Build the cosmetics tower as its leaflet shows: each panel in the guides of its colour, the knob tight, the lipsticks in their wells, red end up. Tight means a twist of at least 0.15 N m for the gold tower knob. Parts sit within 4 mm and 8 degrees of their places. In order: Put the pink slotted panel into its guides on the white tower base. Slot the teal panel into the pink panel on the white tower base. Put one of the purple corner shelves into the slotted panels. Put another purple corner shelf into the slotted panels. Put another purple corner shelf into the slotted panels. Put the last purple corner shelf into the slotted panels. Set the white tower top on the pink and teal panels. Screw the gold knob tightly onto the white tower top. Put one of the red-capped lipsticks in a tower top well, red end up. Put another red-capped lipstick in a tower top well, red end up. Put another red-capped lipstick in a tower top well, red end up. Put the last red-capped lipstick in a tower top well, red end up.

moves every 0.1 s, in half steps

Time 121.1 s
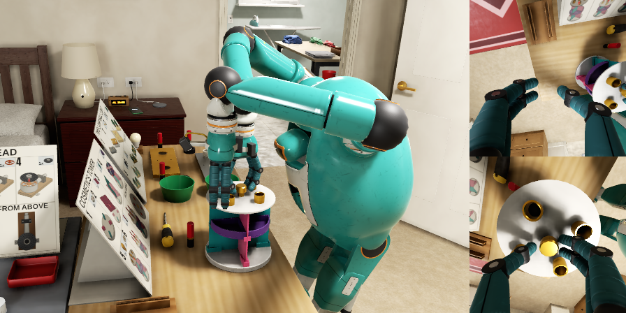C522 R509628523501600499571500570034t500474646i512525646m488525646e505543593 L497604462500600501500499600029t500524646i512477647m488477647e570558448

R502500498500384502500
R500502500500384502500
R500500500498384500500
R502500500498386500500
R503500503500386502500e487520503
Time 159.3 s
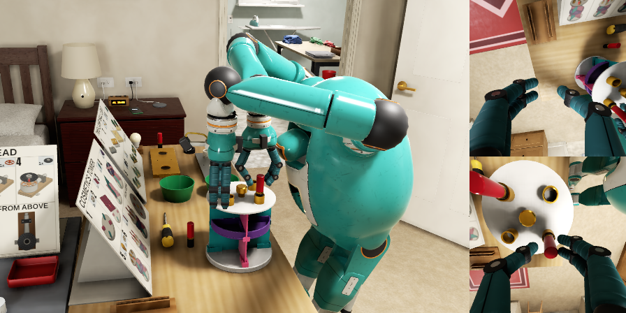C522 R520618515505600502596495528030t500476645i512523646m488523647e508546587 L497604462500600501501499600029t500524646i512477647m488477647e570558448

R500480500
R500464500
R500450500
R500450500
R502460500
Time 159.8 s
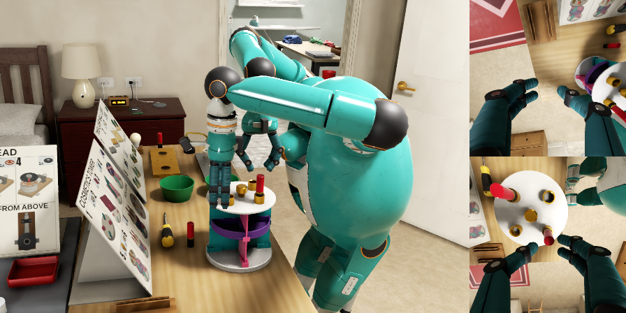C522 R520607515505600502596495528029t500476645i512523646m488523647e510542588 L497604462500600501500499600029t500524646i512477647m488477647e570558448

R500474500
R500488500
hold
R500500500
hold
B500497500
B500491500
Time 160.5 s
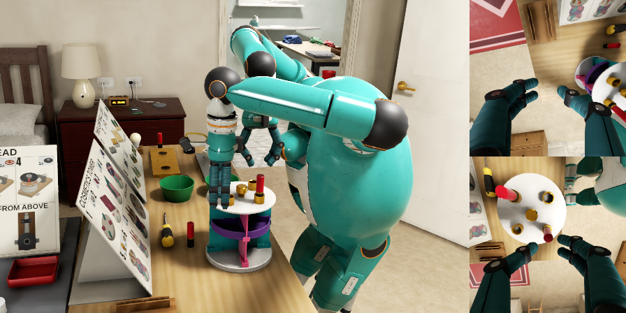C522 R520605515505600502596495528029t500476645i512523646m488523647e510541589 L497605462500600501500499600029t500524646i512477647m488477647e569558449

B500483500
B500477500
B500472499
B501471499
B501474500
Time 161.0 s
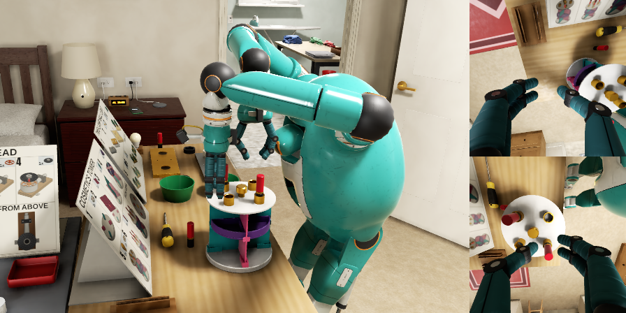C522 R517605528505600502596495527029t500476645i512523646m488523647e507541601 L494604475500600501501499600029t500524646i512477647m488477647e566558461

B500480500
B500488500
hold
hold
hold
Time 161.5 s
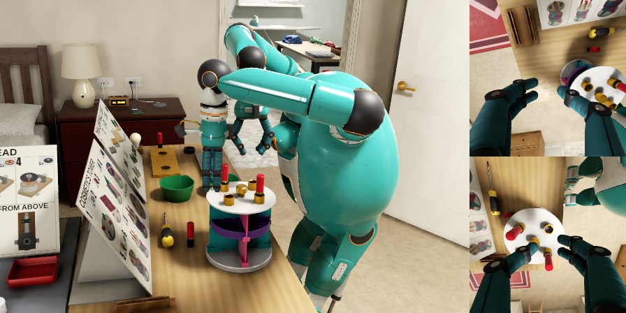C522 R515605533505600502596495527029t500476645i512523646m488523647e506541607 L492604481500600500501500600029t500524646i512477647m488477647e565558466

hold
hold
hold
hold
R493504513500498500500
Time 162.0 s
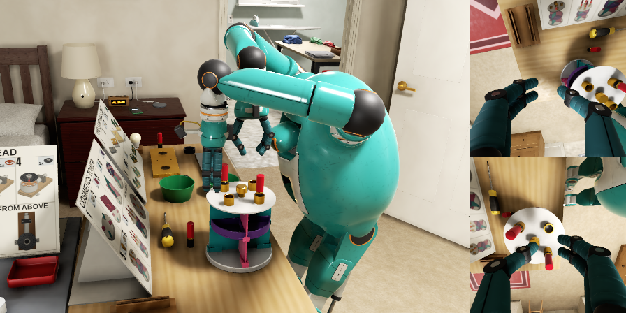C522 R515605533505600502596495527029t500476645i512523646m488523647e506541606 L492604480500600501501499600029t500524646i512477647m488477647e565558466

R484508533500494500500
R470514561498488500500
R460522585498484500500
R453526600500480500500
R450526604500478502500
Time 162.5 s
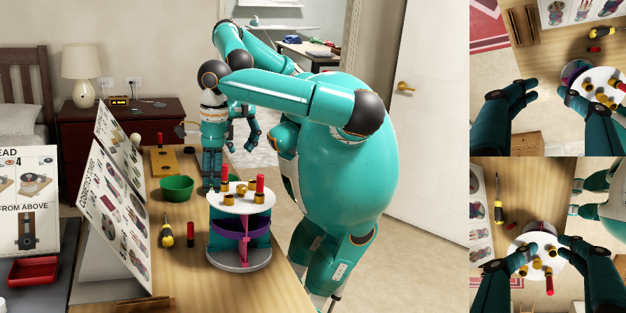C522 R507610551504600502592495539029t500476645i512523646m488523647e495540624 L492604481500600501501499600029t500524646i512477647m488477647e565558466

R452526604500480502500
R452528606500480500500
R449528608500480500500
R449528608500478500500e483514605
R452526606500478500500
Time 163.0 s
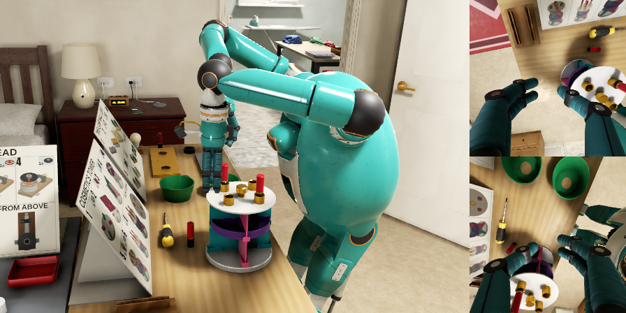C522 R493617580504600501582496557029t500476645i512523646m488523647e485543653 L492604481500600501501499600029t500524646i512477647m488477647e565558466

R452526606500480500500
R452528606500480500500
R450526606502480500500
R450526606502480502500
R452528606500480502500e527522590
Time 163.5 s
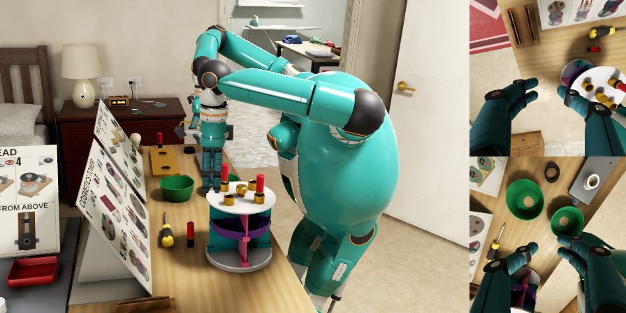C522 R479624609503600501570497572029t500476645i512523646m488523647e486551682 L492604480500600501501499600029t500524646i512477647m488477647e565558466

R452528606500478500500
R452526606500478500500
R450524606500480502500
R450526606500480502500
R452528604500478502500e541516556
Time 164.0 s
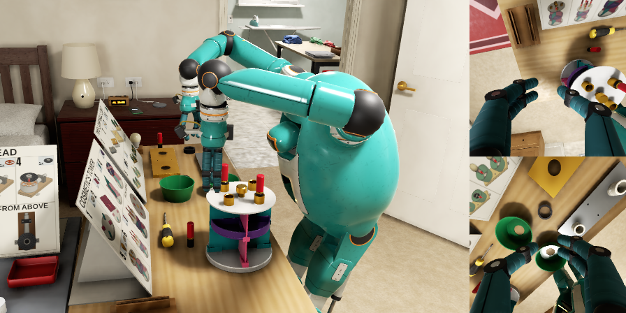C522 R465632638502600501554498584029t500476645i512523646m488523647e496558704 L492604481500600501501499600029t500524646i512477647m488477647e565558466

R452528604500478502500
R450526606500478502500
R449526608500480500500
R452526606500480500500
R452526606500478502500
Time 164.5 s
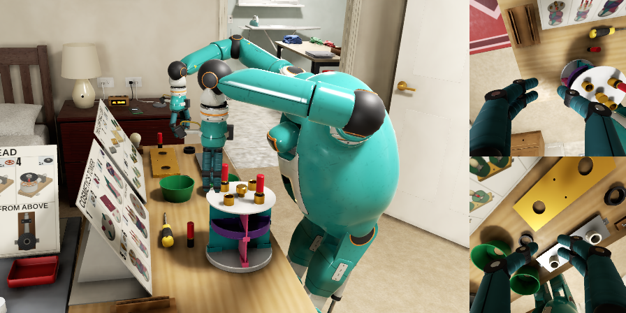C522 R451639667502600500537499593029t500476645i512523646m488523647e505563715 L492604481500600501501499600029t500524646i512477647m488477647e565558466

R450526604502478502500
R450526606502478502500e505510507
R450526604500478502500e500510502
R450526606500478502500e494516499
R452528606500478502500e483520492
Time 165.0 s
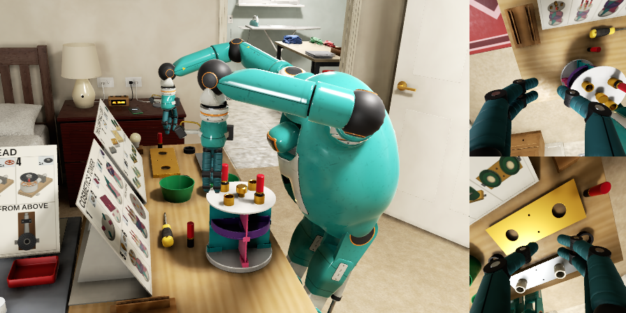C522 R437647696501600500517500599029t500476645i512523646m488523647e506567717 L492604480500600501501499600029t500524646i512477647m488477647e565558466

R450526604500480502500e478526487
R453526600502480502500
R457526593502482502500
R466514568501486504500
R480510543502490502500
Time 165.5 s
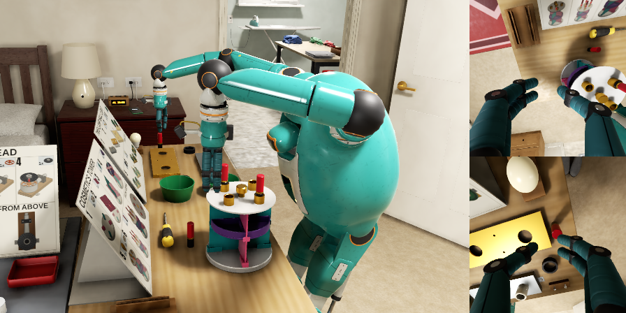C522 R425653721500600500500500600029t500476645i512523646m488523647e497576711 L492604481500600500501500600029t500524646i512477647m488477647e565558466

R491504521
R497502505
hold
R500500498500500500500
R500502500
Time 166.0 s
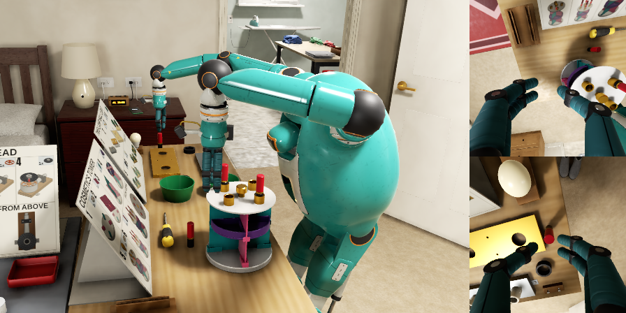C522 R424654724500600500498500600029t500476645i512523646m488523647e496578710 L492604480500600501501499600029t500524646i512477647m488477647e565558466

R498508500
R498518500
R498532500502500500500
R498542502
R498536502
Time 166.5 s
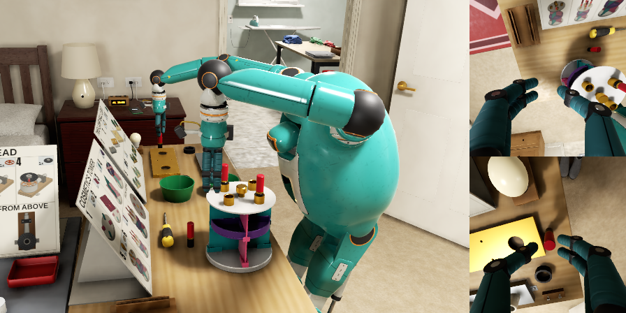C522 R424660724500600501498499600029t500476645i512523646m488523647e495582709 L492604480500600501501499600029t500524646i512477647m488477647e565558466

R498524500t500504500i500496500m500495500
R498512500502500500500t500505500
R500504500t500505500i500495500m500495500
Rt500505500i500495500m500494500
Rt500505500i500495500m500495500
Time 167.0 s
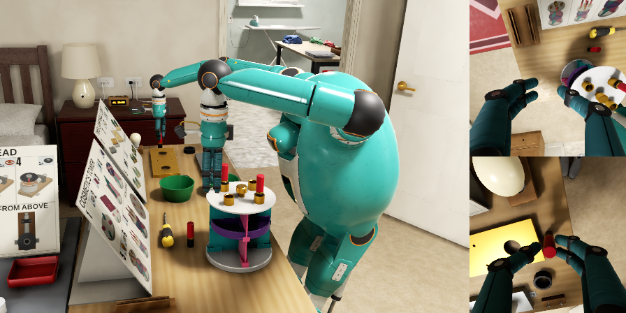C522 R423664724500600502498498600020t500481645i512519646m488518647e494583709 L492604480500600501501499600029t500524646i512477647m488477647e565558466

Rt500505500i500495500m500495500
Rt500505500i500495500m500494500
Rt500499500i500495500m500499500
Rt500502499i500499500m500498499
Rt500513495i500492497m500490496
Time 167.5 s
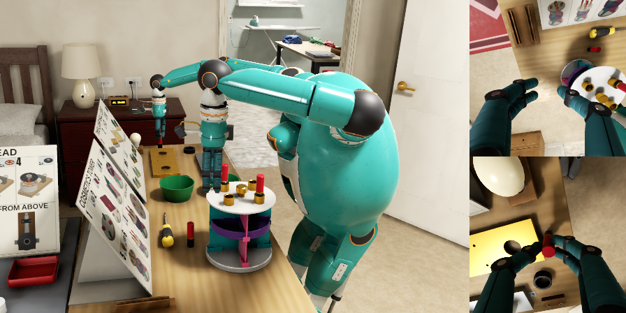C522 R423663724500600502498498600013t500484646i512513647m488514647e494583709 L492604480500600501501499600029t500524646i512477647m488477647e565558466

Rt500524488i500486493m500483492
Rt500522489i500485493
R500498500t500520490i500485493m500482492
R500486500
R500468500
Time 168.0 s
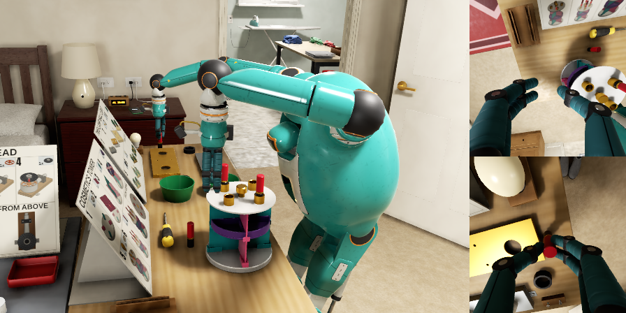C522 R423663724500600502498498600008t500487645i512513646m488513647e494583709 L492604481500600501501499600029t500524646i512477647m488477647e565558466

R502444498
R504426493
R514432472500504500500
R526450448500506498500
R538464422500510498500e536454522
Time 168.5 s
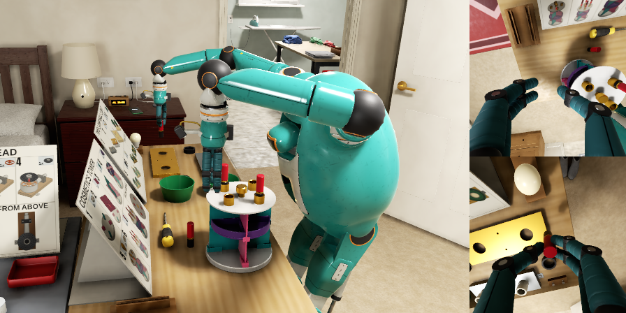C522 R426646718500600502500498600008t500487645i512513646m488513647e500572713 L492604481500600501501499600029t500524646i512477647m488477647e565558466

R546474404498512498500
R550476394498512498500
R551478392500512498500t500522489i500482492m500480491
R551476392500512500500t500524487i500480491m500478490
R553478391500514498500i500481491m500479490
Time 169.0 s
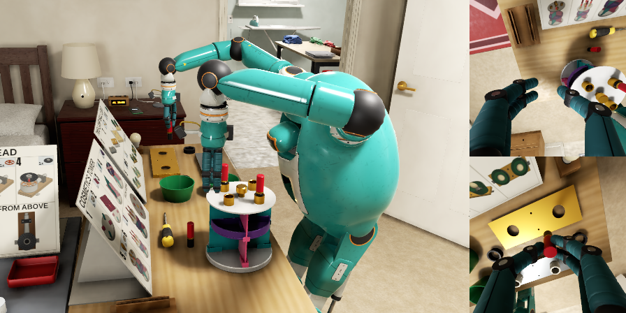C522 R440640690500600502512498599008t500487645i512512646m488513647e507565718 L492605481500600501501499600029t500524646i512477647m488477647e565558466

R553478393498514498500i500480491m500478490e495482493
R551478392498512498500t500527485i500478489m500476489e489480485
R551476392500512498500
R551478392500514498500t500525487i500480491m500478490
R551478392498514498500t500522489i500482492m500481491
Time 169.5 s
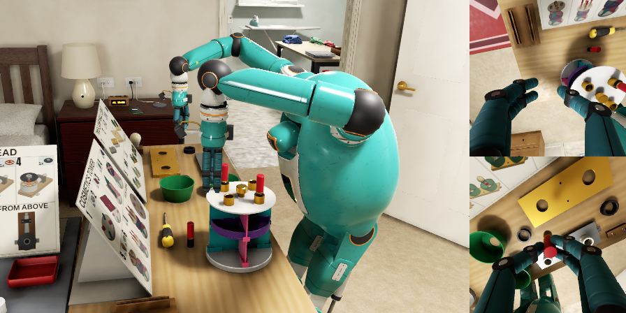C522 R455633660501600503524497597008t500488645i512512646m488513647e504560713 L492604481500600501501499600029t500524646i512477647m488477647e565558466

R551478392498514498500t500519491i500484493m500483493
R551476392500512500500i500485493e462478450
R551476392500512500500e462470442
R551476392500514498500
R551478392500514498500
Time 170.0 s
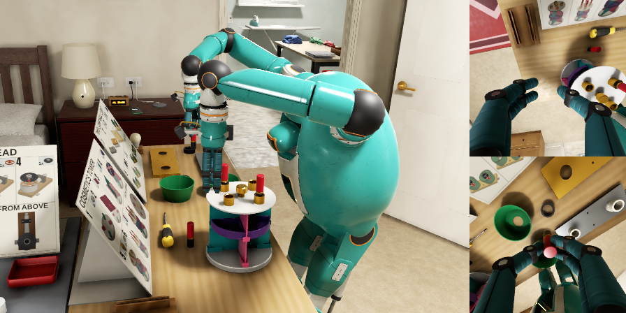C522 R469627631502600503536497593008t500487645i512512646m488513647e494554699 L492605480500600500501500600029t500524646i512477647m488477647e565558466

R549476392500512500500
R551478392500512500500
R551476392500514500500e472472406
R551476392498514498500e481468401
R551476392498512498500
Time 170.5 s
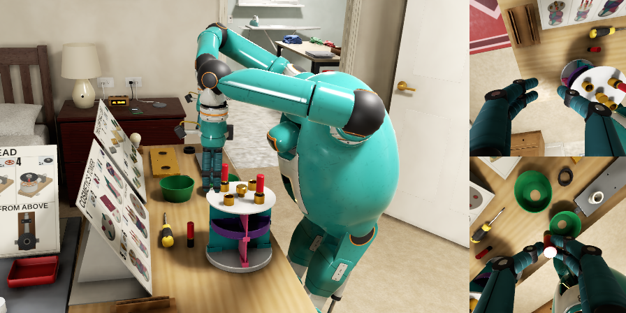C522 R483620601502600503547496588008t500487645i512512646m488513647e485547673 L492604480500600500501500600029t500524646i512477647m488477647e565558466

R551478392500512500500
R551476392500512500500
R553476393500512500500
R551476392500512500500t500521490i500483493m500482492
R551476392498514500500t500519491i500485493m500483492e526486393
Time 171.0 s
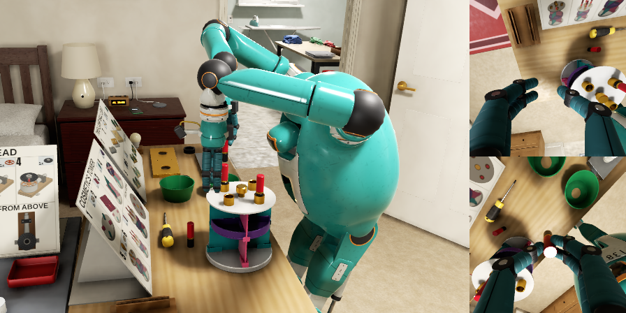C522 R498614572502600504557495582008t500487645i512512646m488513647e487542643 L492604480500600500501500600029t500524646i512477647m488477647e565558466

R553476393498514498500e536486395
R553476393500512500500
R551478392500512500500
R547480398500512500500t500521490i500483492m500482492
R540484415498510500500t500520491i500484493
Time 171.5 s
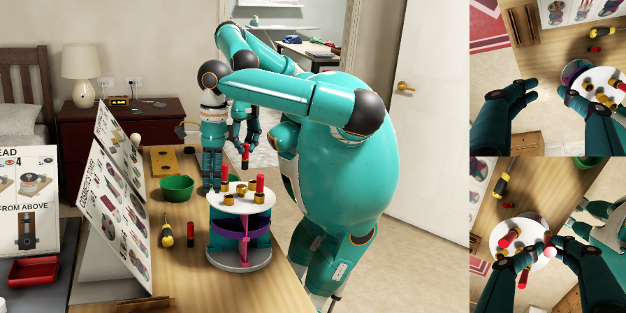C522 R512608543503600505567494574008t500487645i512512646m488513647e500541614 L492605480500600501501499600029t500524646i512477647m488477647e565558466

R530492439498506500500t500522489i500482492m500481491
R515506469498504500500t500521490i500483493m500482492
R505518489t500519491i500485493m500483493
R498514498
R500506500
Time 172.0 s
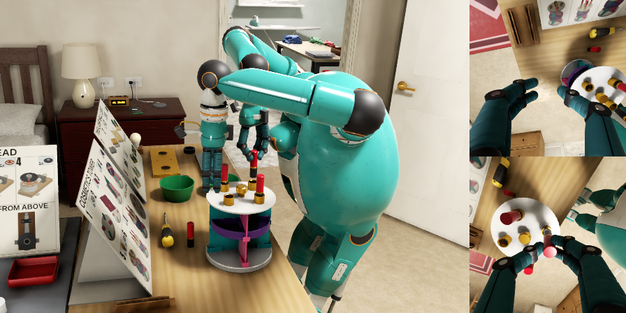C522 R517609534504600504569495572008t500487645i512512646m488513647e504543606 L492604481500600501501499600029t500524646i512477647m488477647e565558466

hold
hold
hold
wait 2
R498500498
hold
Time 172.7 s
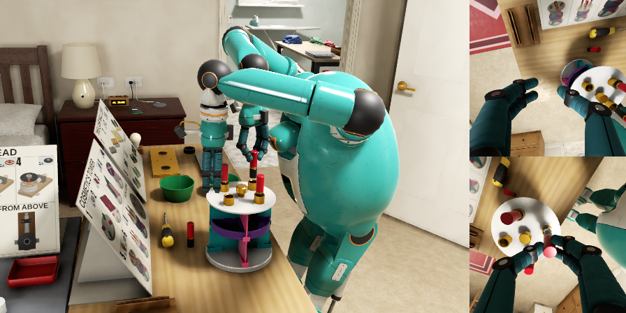C522 R516609534504600503569495572008t500487645i512512646m488513647e504544606 L492604480500600501501499600029t500524646i512477647m488477647e565558466

hold
hold
R502504500502500502500
R504508499
R504512499502500502500
R502514500500500502500
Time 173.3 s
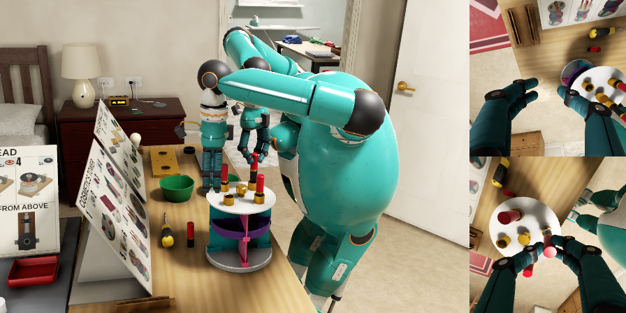C522 R517612534502600504569495572008t500487645i512512646m488513647e505544605 L492604480500600501501499600029t500524646i512477647m488477647e565558466

R500518500500500502500
R498520500
R500524500
R500524500
R500518500
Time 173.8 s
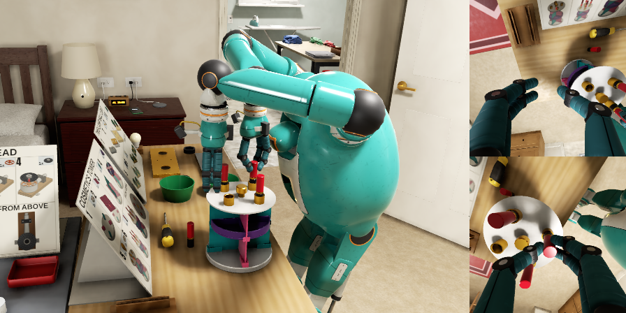C522 R517617534502600504569496572008t500487645i512512646m488513647e504546605 L492604480500600501501499600029t500524646i512477647m488477647e565558466

R500512500
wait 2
Rt500516493i500487494m500486494
Rt500505498i500496498m500495498
Rt500499500i500501500m500501500
Rt500498500i500502500m500502500
Rt500497500i500503500m500503500
Rt500496500i500504500m500504500
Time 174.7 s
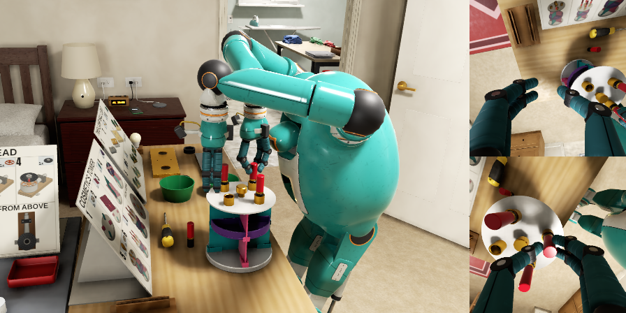C522 R517618534501600504569496572014t500484645i512515646m488516647e504547605 L492604481500600501501499600029t500524646i512477647m488477647e565558466

Rt500491500i500509500m500509500
Rm500507500
Rt500495500i500505500
hold
R500498500 L500502502
R500484500 L495510511500498500500
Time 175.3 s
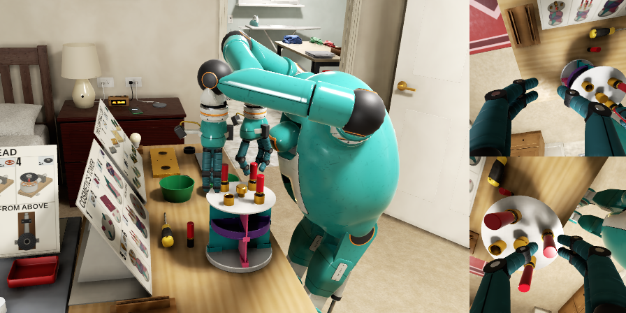C522 R517618534501600504569496572030t500476645i512523646m488523647e504547605 L492604481500600501501499600029t500524646i512477647m488477647e565558466

R500468502 L490524524500496498500
R496454507 L483546547501492496500
R492448517 L474566568501490494500
R478462542 L470576579501488494500
R465482572 L467580583501486494500
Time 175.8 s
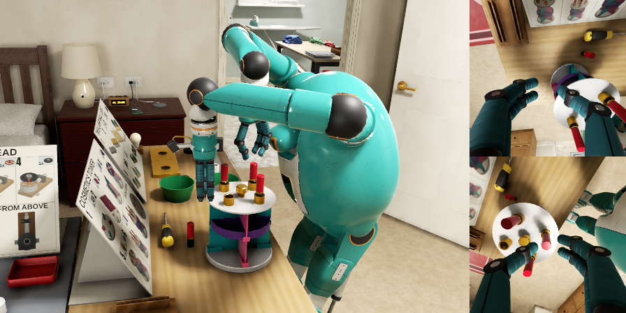C522 R515608538501600504569496572030t500476645i512523646m488523647e503541610 L487618495504600501493499600029t500524646i512477647m488477647e555561468

R454496596 L467580585501486494500
R447498609500500500500e457478609 L469580585501486494500e427524531
R446498615 L469580585501486494500e426526537
R448498615500500500500 L469580583501486494500e425532543
R446500613500500500500 L472578580501486494500
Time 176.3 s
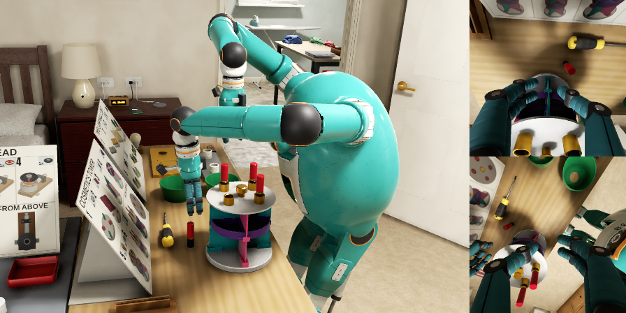C522 R501607567501600503569497572030t500476645i512523646m488523647e491537640 L478641518510599503480499598029t500524646i512477647m488477647e534569477

R446498613500500502500 L473570574501488494500
R448500613 L480552555501492496500
R446498615 L486532534500494498500
R446498613500500500500e512514613 L495516515
R446498613e521516609
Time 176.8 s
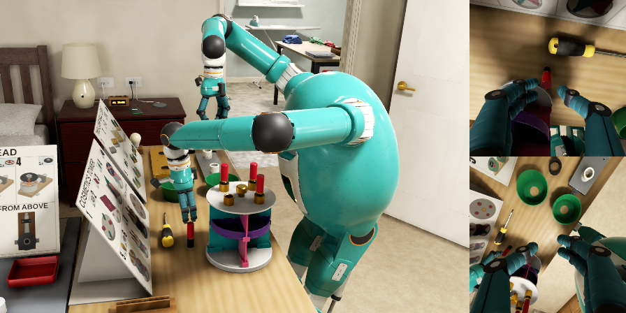C522 R485606598501600501569499572030t500476645i512523646m488523647e489540672 L473653531514599504472500596029t500524646i512477647m488477647e523576485

R448498613e524522602
R448498613500500500500e532524595
R446500613e537524590
R446500613e537528580
R446496613e542522571
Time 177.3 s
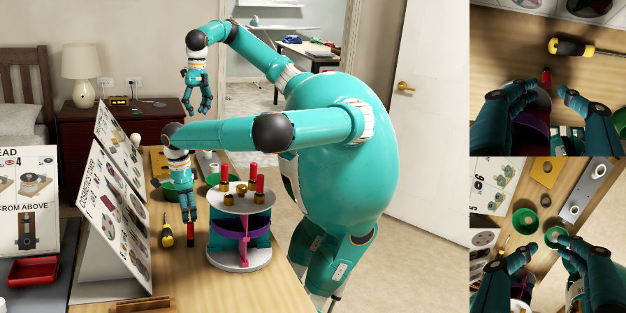C522 R470606630501600501569499572030t500476645i512523646m488523647e498547699 L473653531513599504472500596029t500524646i512477647m488477647e524576485

R446500613500500500500
R446496611 L500498500
R448500613500500502500
R449498609
R451498600
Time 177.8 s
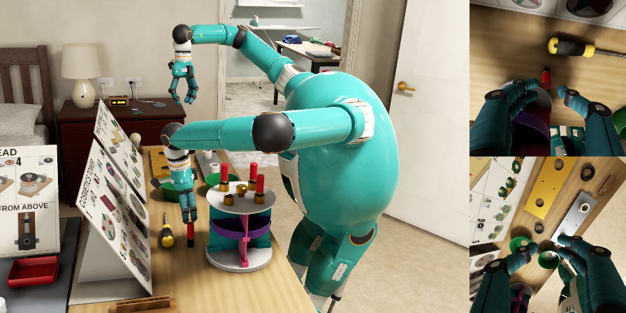C522 R455605661500600500569500572030t500476645i512523646m488523647e508553713 L473653531513599504472500596029t500524646i512477647m488477647e524576485

R465498574
R477500546
R489500522
hold
hold
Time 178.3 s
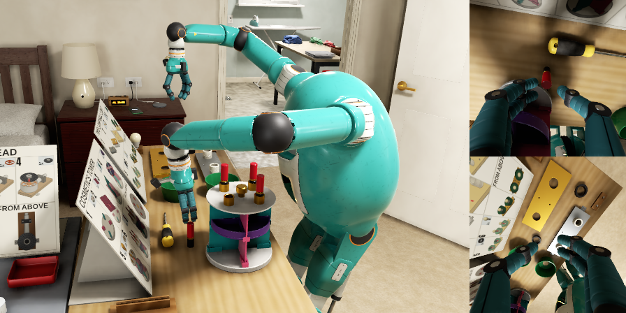C522 R449605672500600500569500572030t500476645i512523646m488523647e510555716 L473653531513599504472500596029t500524646i512477647m488477647e524576485

R500500498500500500500
hold
hold
L500500498
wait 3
L502508500
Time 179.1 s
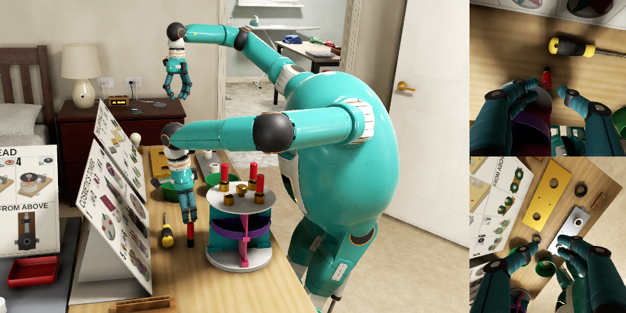C522 R449605672500600500569500572030t500476645i512523646m488523647e510555716 L473653530513599504472500596029t500524646i512477647m488477647e524576485

L504520501
L507534504498500500500
L509542504
L507536504
L503522503t500496500i500504500m500504500
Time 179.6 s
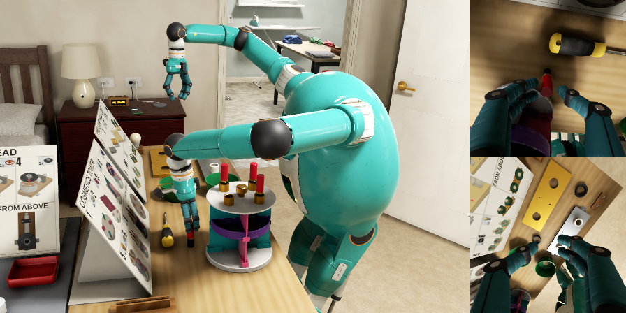C522 R449605672500600500569500572030t500476645i512523646m488523647e510555716 L475661531514599503472501596029t500524646i512477647m488477647e523580485

L504510501t500495500i500505500m500505500
L502504500500500498500t500495500i500505500m500505500
Lt500495500i500505500m500505500
Lt500495500i500505500m500505500
Lt500495500i500505500m500505500
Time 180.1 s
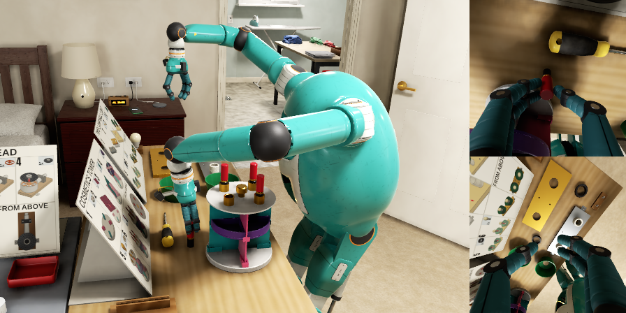C522 R449605672500600500569500572030t500476645i512523646m488523647e510555716 L476663531515599504472501596016t500517646i512484647m488484647e523581486

Lt500497500i500502500m500505500
Lt500500499i500500499m500505500
Li500500499m500505500
Lt500498499i500502499m500501499
Lt500487495i500510497m500507496
